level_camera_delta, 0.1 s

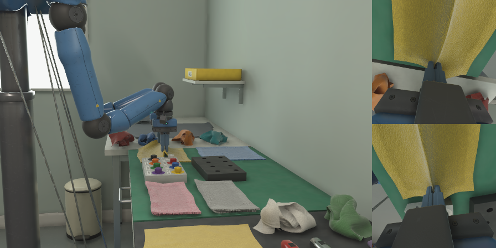R -83 330 1474, 0 100 0, 98 0 18, 5. L -110 331 1658, 1 100 0, -98 0 -19, 5. Base. Camera 1181, 0 15 99, 100 -1 0

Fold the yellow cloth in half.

R500477500500500500495 L500477500500500500495 B500500500
